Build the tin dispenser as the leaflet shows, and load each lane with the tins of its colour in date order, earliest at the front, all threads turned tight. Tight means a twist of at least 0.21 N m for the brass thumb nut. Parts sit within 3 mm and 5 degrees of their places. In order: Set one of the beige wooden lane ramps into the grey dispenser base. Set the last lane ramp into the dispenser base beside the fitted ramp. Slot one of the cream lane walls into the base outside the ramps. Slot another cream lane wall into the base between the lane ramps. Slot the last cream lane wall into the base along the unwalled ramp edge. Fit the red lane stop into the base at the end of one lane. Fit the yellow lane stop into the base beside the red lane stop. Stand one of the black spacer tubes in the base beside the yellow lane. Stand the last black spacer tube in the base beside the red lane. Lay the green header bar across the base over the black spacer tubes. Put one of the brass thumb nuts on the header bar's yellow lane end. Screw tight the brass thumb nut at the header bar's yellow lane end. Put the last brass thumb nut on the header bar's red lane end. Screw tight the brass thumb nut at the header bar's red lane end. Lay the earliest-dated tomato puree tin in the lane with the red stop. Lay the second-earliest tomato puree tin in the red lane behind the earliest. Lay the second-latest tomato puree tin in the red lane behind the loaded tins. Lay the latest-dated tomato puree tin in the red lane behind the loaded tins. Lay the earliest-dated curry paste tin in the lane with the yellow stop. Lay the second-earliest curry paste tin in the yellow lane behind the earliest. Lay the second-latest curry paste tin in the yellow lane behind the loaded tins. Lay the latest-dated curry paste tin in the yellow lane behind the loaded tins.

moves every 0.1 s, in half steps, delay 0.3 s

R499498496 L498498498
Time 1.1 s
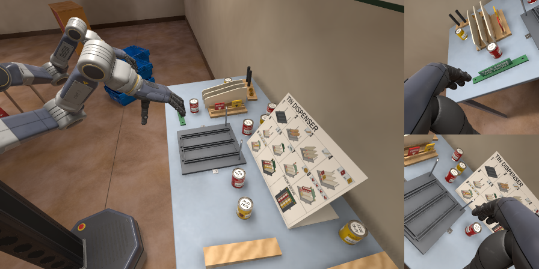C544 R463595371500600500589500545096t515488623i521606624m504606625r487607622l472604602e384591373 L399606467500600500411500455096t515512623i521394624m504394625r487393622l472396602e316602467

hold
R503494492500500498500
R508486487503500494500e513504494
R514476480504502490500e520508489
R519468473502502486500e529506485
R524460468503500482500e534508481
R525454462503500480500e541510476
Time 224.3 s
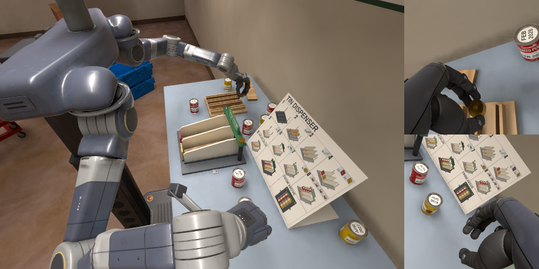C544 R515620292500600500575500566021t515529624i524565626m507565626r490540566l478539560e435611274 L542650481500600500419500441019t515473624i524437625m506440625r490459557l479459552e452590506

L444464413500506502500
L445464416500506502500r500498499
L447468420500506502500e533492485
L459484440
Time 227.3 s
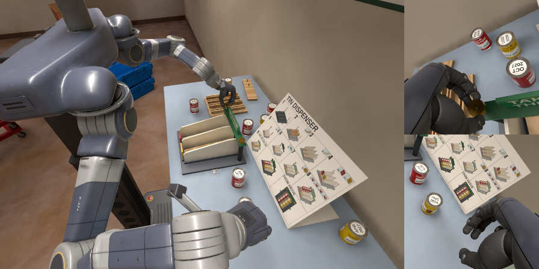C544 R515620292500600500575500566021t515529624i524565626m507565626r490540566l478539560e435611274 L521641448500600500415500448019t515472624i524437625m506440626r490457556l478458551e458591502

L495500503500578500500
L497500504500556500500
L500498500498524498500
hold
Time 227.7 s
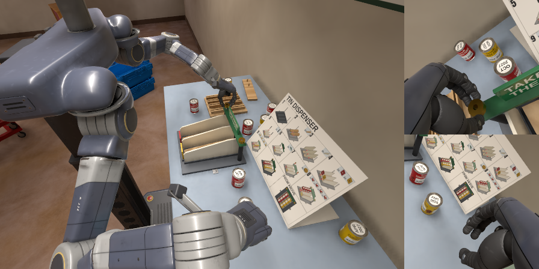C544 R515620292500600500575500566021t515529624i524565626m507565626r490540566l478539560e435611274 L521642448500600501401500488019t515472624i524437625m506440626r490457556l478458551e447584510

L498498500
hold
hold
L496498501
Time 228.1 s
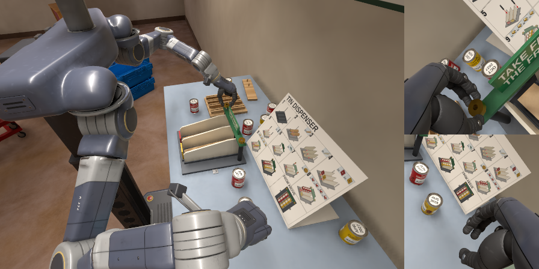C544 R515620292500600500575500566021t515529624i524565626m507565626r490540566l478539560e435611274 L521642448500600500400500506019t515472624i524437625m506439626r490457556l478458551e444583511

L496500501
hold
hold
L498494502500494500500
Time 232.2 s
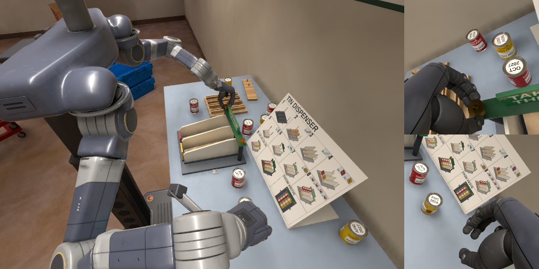C544 R515620292500600500575500566021t515529624i524565626m507565626r490540566l478539560e435611274 L521643449503600496412501452019t514472624i523437625m506440625r490457556l478458551e453592505

Lt500498500i500501500m500501500
Lt500501500i500499500m500499500
Lt500502500i499497500m500498500
Lt500503500i500496500m500496500
Lt500503500
Lt500502500i500498500
Lt501499500i500499500m500495500r500502504l500501503
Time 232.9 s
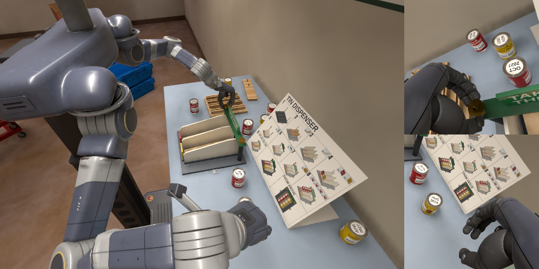C544 R515620292500600500575500566021t515529624i524565626m507565626r490540566l478539560e435611274 L521643449503600496412500452023t514474624i523435625m506438625r490457556l478458551e453592505

L498498502502504500500t501499500i500499500r500501504
L498498500506516503500r500502507l501502506
L496498497507526505500e501472508
L498498500506528503500r500500504l500500503
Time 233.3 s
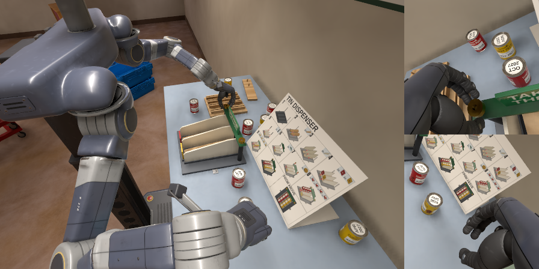C544 R515620292500600500575500566021t515529624i524565626m507565626r490540566l478539560e435611274 L521644448503600496412500452028t514476624i523432625m506434626r490458558l478459552e453592505

L498500502502530500500r500500502l500500502
L498500502500530500500r500500502l500500502
L496498501498530500500
L498498502498530500500
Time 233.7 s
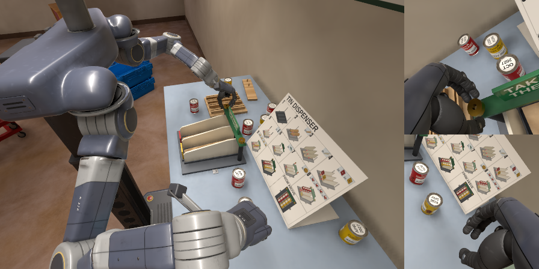C544 R515620292500600500575500566021t515529624i524565626m507565626r490540566l478539560e435611274 L521643448500600500405500470029t515475624i523432626m506431626r490459563l478460557e451587507

L498498502500528500500r500501501
L498500500500528500500e484476511
L497500491500526500500
L496498463500514500500
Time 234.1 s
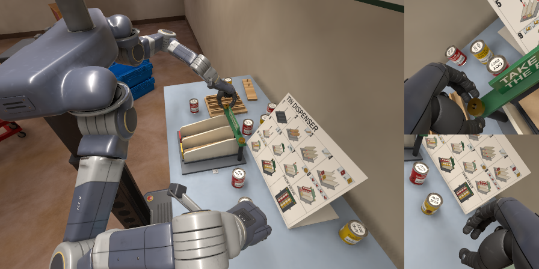C544 R515620292500600500575500566021t515529624i524565626m507565626r490540566l478539560e435611274 L521643448500600500400500492029t515475624i523432626m506431626r490459565l478461559e446584510

L502498454
L524500500
L534500552
L501500575e447476523
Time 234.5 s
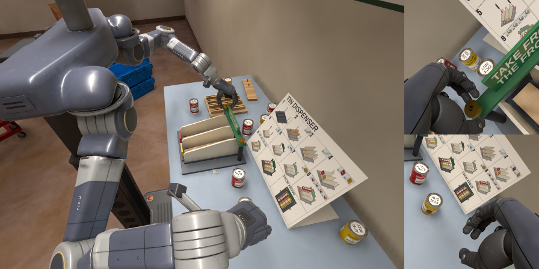C544 R515620292500600500575500566021t515529624i524565626m507565626r490540566l478539560e435611274 L520643443499600500400499507029t515475624i523432626m506431626r490460566l479461559e449583509

L467500572t493495500
L451500516t492491499
L455500454t498497500
L493500424
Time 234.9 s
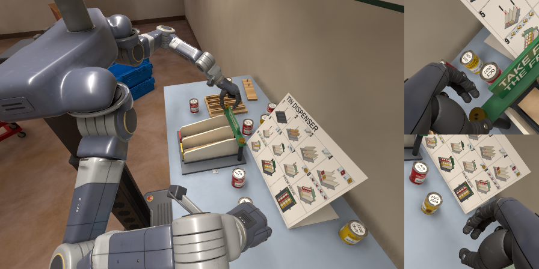C544 R515620292500600500575500566021t515529624i524565626m507565626r490540566l478539560e435611274 L523643452499600500400499507033t518479625i523432626m506431626r490460566l479461559e440579512

L523502423t501501500
L540500478i500507499e540494489
L539498545i500501500m501502499
L501498577
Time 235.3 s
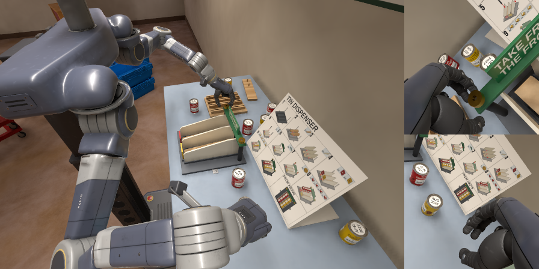C544 R516619293500600500575501566021t515529624i524565626m507565626r490540566l478539560e435611274 L519644445500600500400500506031t514474624i523429626m505428626r490460566l479461559e448584509

L469500574500500498500t493496499
L452502518t491492499
L455500454t498497500e505514497
L493498422t500499500e560516480
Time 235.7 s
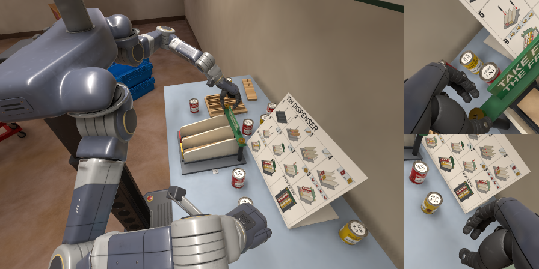C544 R515620291500600500576500566021t515529624i524565626m507565626r490540566l478539560e435611274 L523643452499600500400499507033t519479625i523432626m506432625r490460566l479461559e440581512

L524500421t501501500
L539500476i501508499
L537498545i500502499
L501498577i500500499e452480518
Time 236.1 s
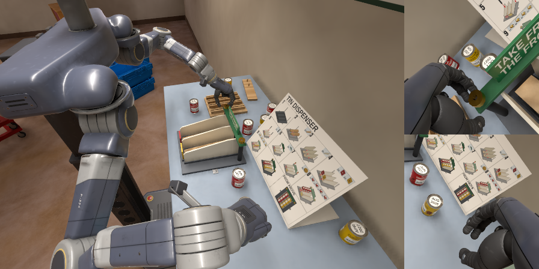C544 R516619293499600500575501566021t515529624i524565626m507565626r490540566l478539560e435611274 L519644445500600499400500507031t515474624i523429626m506428626r490460566l479461559e448584509

L469500574t493496499i500499500e433480523
L452502518
L457500452
L493500422t500499500i500501500
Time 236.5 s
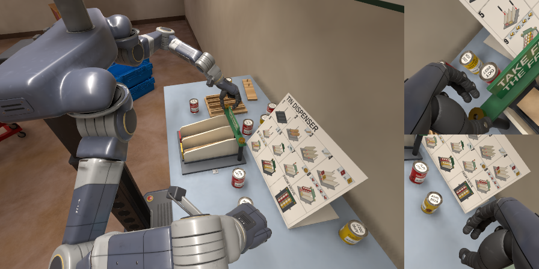C544 R515620291500600500576500566021t515529624i524565626m507565626r490540566l478539560e435611274 L523643452500600500400500507033t519479625i524432625m507431625r490460566l479461559e440581512

L522500421t501500501i501509499
L539500476i500507499e545496485
L539498545i500501500e497478506
L503498578e452476520
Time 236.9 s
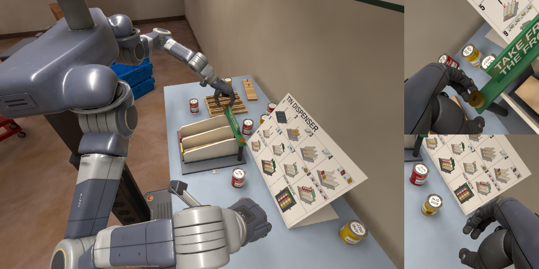C544 R516620293499600500575501566021t515529624i524565626m507565626r490540566l478539560e435611275 L519644445500600499400500507031t514475624i524429626m506428626r490460566l479461559e447586509

L469500574t494496499e431486523
L452502518e456504511
L457500454e505518495
L493498422e556526479
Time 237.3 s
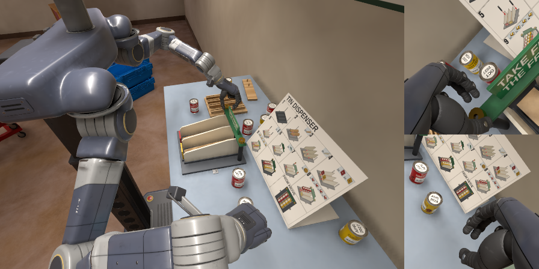C544 R515620291500600500576500566021t515529624i524565626m507565626r490540566l478539560e435611274 L523644452500600500400500507033t519479626i524432626m507431625r490460566l479461559e440582512

L522500421i501509499e576520472
L539500476t500501500i500507499e543500485
L539498545i500501500e495484505
L503498578e450478522
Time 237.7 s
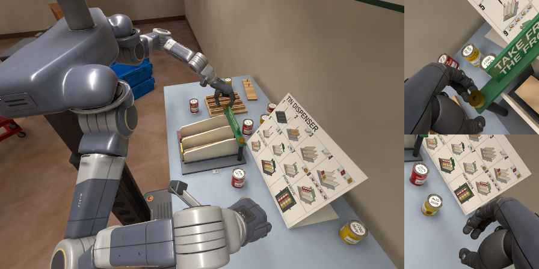C544 R516620293499600500575501566021t515529624i524565626m507565626r490540566l478539560e435611275 L519644445500600499400500507031t515475624i524429626m506428626r490460566l479461559e447586509

L469500574t494497499i500499500
L452500518t491492499
L458500462t498497500
L497498461t500499500
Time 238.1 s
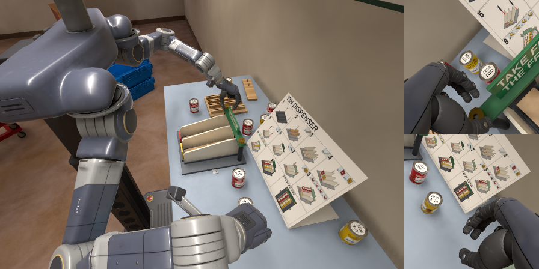C544 R515620291500600500576500566021t515529624i524565626m507565626r490540566l478539560e435611274 L523644452500600500400500507033t519479625i524432626m507431625r490460566l479461559e439582512

L520498467i501508499
L517498485i500510498
Li500504499
Li500501500
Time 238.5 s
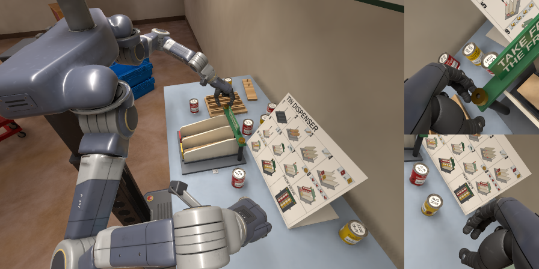C544 R516620293499600500575501566021t515529624i524565626m507565626r490540566l478539560e435611274 L519644449500600499400500507031t515475624i524427626m507431625r490460566l479461559e442585511

Li500498500
hold
Li500499500
hold
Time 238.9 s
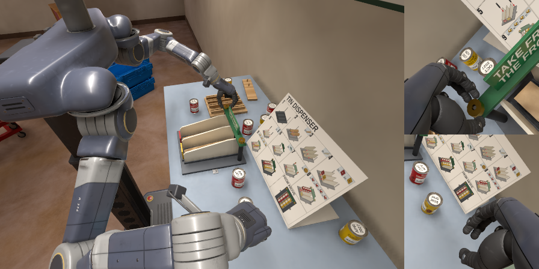C544 R515620292500600500575500566021t515529624i524565626m507565626r490540566l478539560e435611274 L521644448500600500400500507028t515475624i524433625m507431625r490460566l479461559e443585510

L498498502
hold
L500500502
hold
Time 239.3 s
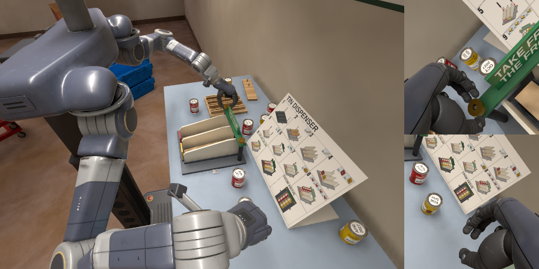C544 R515620292500600500575500566021t515529624i524565626m507565626r490540566l478539560e435611274 L521644448500600500400500507029t515475624i524431625m507431625r490460566l479461559e443585510

hold
L495500479
L495500448e541512483
L513500474e533504487
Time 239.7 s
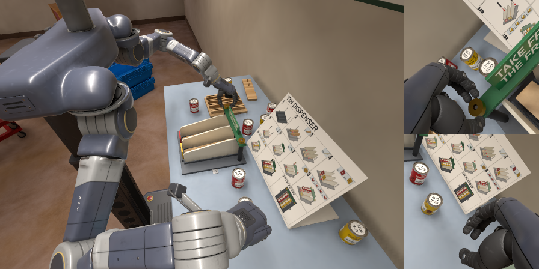C544 R515620292500600500575500566021t515529624i524565626m507565626r490540566l478539560e435611274 L521644448500600500400500507028t515475624i524431625m507431625r490460566l479461559e443585510

L537500531e504490501
L521500567e469480515
L482498582e433480525
L459500552502498498500t489493499e438492520
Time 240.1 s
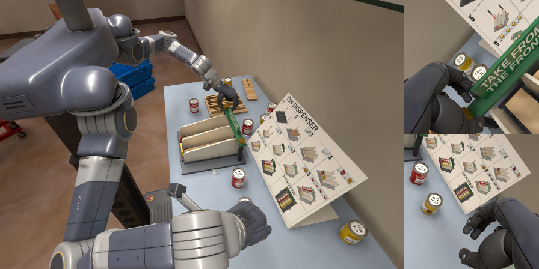C544 R515620292500600500575500566021t515529624i524565626m507565626r490540566l478539560e435611274 L523644444499600500400499507029t515475624i524431625m507431625r490460566l479461559e448585509

L446502481t494494499e477510504
L472500436t499499499e533522485
L511500415t501500500e576522472
L535500451t501501500i501510499m500501500
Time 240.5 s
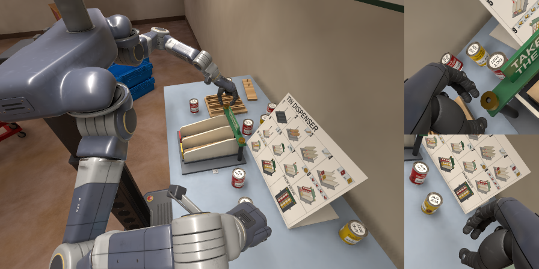C544 R515619293500600500575500566021t515529624i524565626m507565626r490540566l478539560e435611274 L519644454500600500400500506030t515476624i524431625m507431625r490460566l479461559e438584512

L546498518i500503500
L521498565i500501500
L482498584t497497500i500499500e433480525
L459500552t492493500e440486520
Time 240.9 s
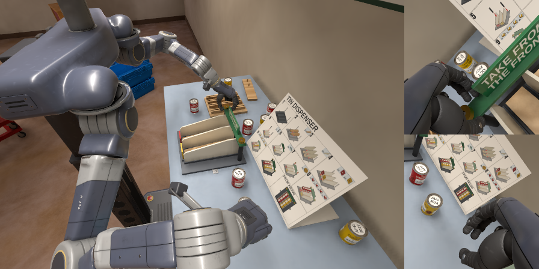C544 R516620292500600500575500566021t515529624i524565626m507565626r490540566l478539560e435611274 L523644444499600500400499507029t515475624i524432625m506431625r490460566l479461559e448586509

L447502479t495495499
L475502433t499499500
L511500413
L535500451i501510499
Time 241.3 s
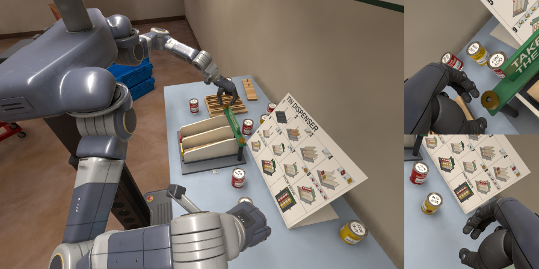C544 R515619293500600500575500566021t515529624i524565626m507565626r490540566l478539560e435611274 L519644454500600500400500506030t516475625i524431625m506431625r490460566l479461559e438585512

L546498518i500503500e521486495
L521498565i500501500e473476516
L484498584i500499500e433482525
L459500552t492493499e440490518
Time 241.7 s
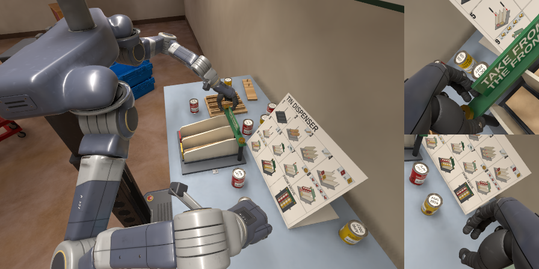C544 R516620292500600500575500566021t515529624i524565626m507565626r490540566l478539560e435611274 L523645443499600500400499507029t515475625i524432625m506431625r490460566l479461559e448587508

L447502479t495495499
L473500432t499499499
L511500411t499500500
L535500449i500510499
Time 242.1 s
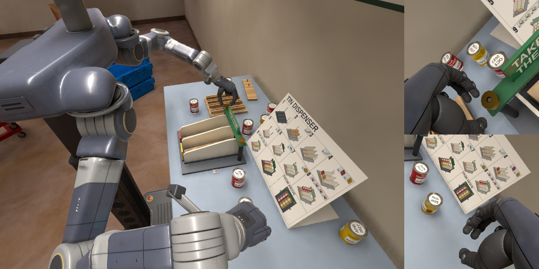C544 R515619293500600500575500566021t515529624i524565626m507565626r490540566l478539560e435611274 L519645454500600500400500506030t516476625i524431625m506431625r490460566l479461559e437585512

L546498518e521486495
L521498565i500501500e473476516
L484500584e433482525
L459500552t492494499i500499500e438496518
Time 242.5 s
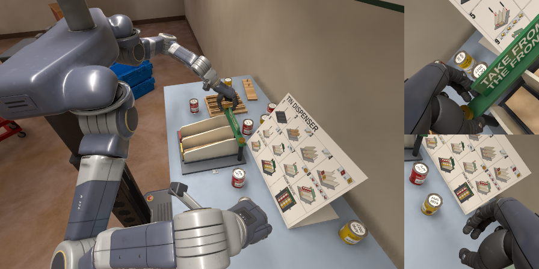C544 R516620292500600500575500566021t515529624i524565626m507565626r490540566l478539560e435611274 L523645443499600500400499507029t515475624i524431625m506431625r490460566l479461559e448587508

L446500481t495495499e477510502
L475500435t499499500e533520487
L511500413e576522472
L535500449i501510499
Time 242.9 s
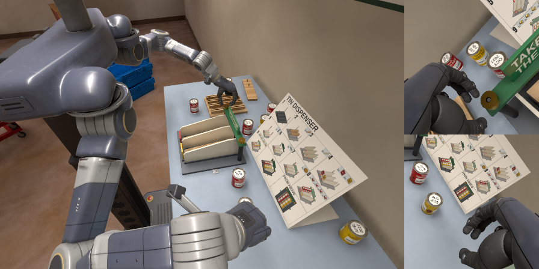C544 R515619293500600500575500566021t515529624i524565626m507565626r490540566l478539560e435611274 L519645454500600500400500506030t516476625i524431625m506431625r490460566l479461559e437586512

L546498516i500503500
L521498565
L482500584i500499500e433482525
L459500552t492493499e440486520
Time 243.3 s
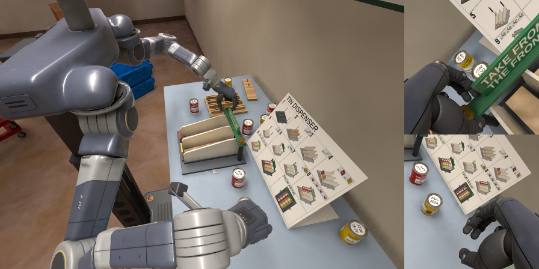C544 R516620292500600500575500566021t515529624i524565626m507565626r490540566l478539560e435611274 L523645443499600500400499507029t515476625i524432625m506431625r490460566l479461559e448588508

L449500479t495495499
L475500433t499498499
L511500413t499500500
L535500451i501510499
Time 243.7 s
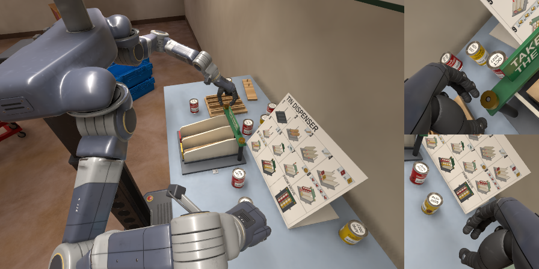C544 R515619293500600500575500566021t515529624i524565626m507565626r490540566l478539560e435611274 L519645454500600500400500506030t516476625i524431625m506431625r490460566l479461559e437587511

L546498516e523484496
L521498565i500501500
L484498584i500499500
L459500552t492492499
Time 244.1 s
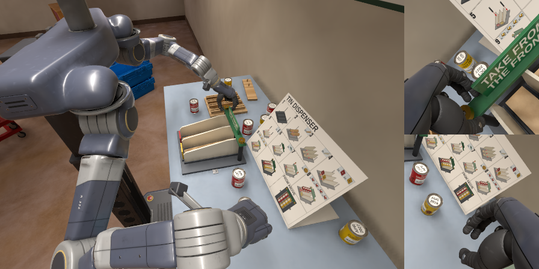C544 R516620292500600500575500566021t515529624i524565626m507565626r490540566l478539560e435611274 L523645444499600500400499507029t515476625i524431625m506431625r490460566l479461559e447589508

L446502481t495495499
L475500433e535516488
L511500411t499500500
L533498447t500501500i501511499
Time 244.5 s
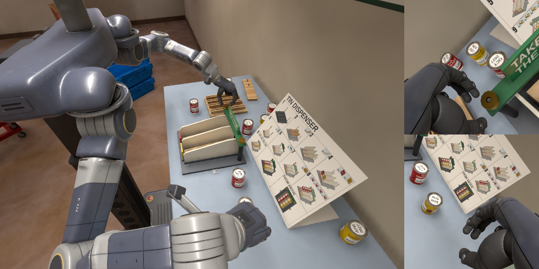C544 R515619293500600500575500566021t515529624i524565626m507565626r490540566l478539560e435611274 L519645454500600500400500506030t516475625i524430625m506431625r490460566l479461559e436588511

L545498512i500504500
L522498563i500501500
L484498584i500499500e433482525
L458502554t492495500e440486520
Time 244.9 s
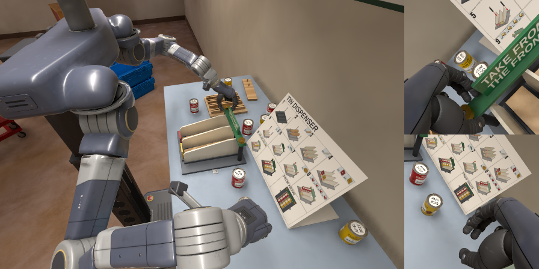C544 R516620292500600500575500566021t515529624i524565626m507565626r490540566l478539560e435611274 L523645444499600500400499507029t515475624i524432625m506431625r490460566l479461559e447590508

L449502487t491494499
L477500457t498498500
L514498464
L521498469t500501500i501505499
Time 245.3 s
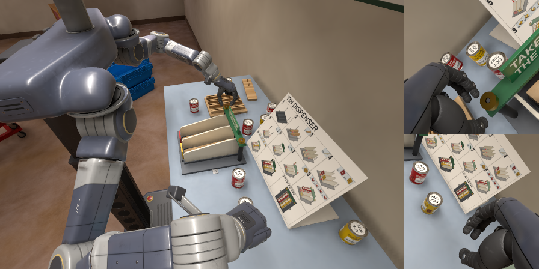C544 R515619293500600500575500566021t515529624i524565626m507565626r490540566l478539560e435611274 L519645454500600500400500506030t517476625i524431626m506431625r490460566l479461559e437588511

Li501505499
Li500501500
hold
hold
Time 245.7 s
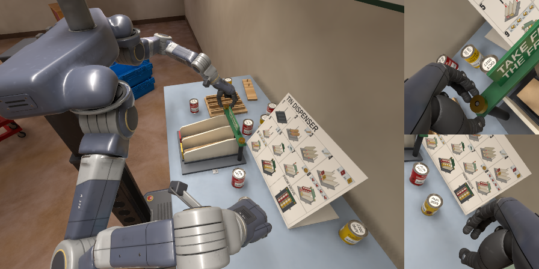C544 R515620292500600500575500566021t515529624i524565626m507565626r490540566l478539560e435611274 L521645448500600500400500507029t514475625i523431625m506431625r490460566l479461559e442589510

hold
hold
L498500500
hold
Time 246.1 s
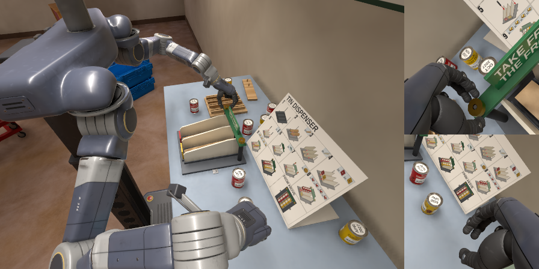C544 R515620292500600500575500566021t515529624i524565626m507565626r490540566l478539560e435611274 L521645449500600500400500507029t514475624i524432625m506431625r490460566l479461559e442589510

hold
hold
L495498469
L497496447
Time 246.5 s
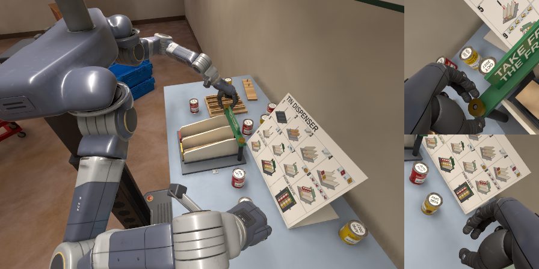C544 R515620292500600500575500566021t515529624i524565626m507565626r490540566l478539560e435611274 L521645449500600500400500507029t514475624i524432625m506431625r490460566l479461559e442589510

L518498487e528496491
L535498543
L510498573
L474498579
